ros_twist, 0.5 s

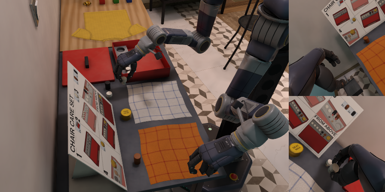R 519 -53 885, 22 5 -97, 95 20 23, 19, tips 15 26 124, 24 61 125, 6 60 125, -10 40 64, -21 39 57. L 355 474 951, 11 0 -99, -99 0 -11, 46, tips 15 -16 125, 24 -77 126, 7 -77 125, -10 -40 66, -21 -39 60. Base. Camera 631 851 1633, -16 -71 -69, -98 20 3

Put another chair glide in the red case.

right_twist: {linear: {x: -0.052, y: -0.229, z: 0.011}, angular: {x: 0.00, y: 0.01, z: -0.20}}
right_gripper: {position: 0.004}
right_thumb: {thumb_x: 0.001, thumb_y: 0.009, thumb_z: -0.002}
right_index: {index_x: -0.002, index_y: -0.008, index_z: -0.002}
right_middle: {middle_x: 0.000, middle_y: -0.006, middle_z: -0.004}
right_ring: {ring_x: 0.000, ring_y: 0.000, ring_z: -0.008}
right_little: {little_x: -0.001, little_y: 0.001, little_z: -0.006}
left_twist: {linear: {x: 0.000, y: -0.001, z: 0.000}, angular: {x: 0.00, y: 0.00, z: 0.00}}
left_gripper: {position: 0.046}
left_thumb: {thumb_x: 0.000, thumb_y: 0.000, thumb_z: 0.000}
left_index: {index_x: 0.000, index_y: 0.000, index_z: 0.000}
left_middle: {middle_x: 0.000, middle_y: 0.000, middle_z: 0.000}
left_ring: {ring_x: 0.000, ring_y: 0.000, ring_z: 0.000}
left_little: {little_x: 0.000, little_y: 0.000, little_z: 0.000}
cmd_vel: {linear: {x: 0.000, y: 0.000}, angular: {z: 0.000}}
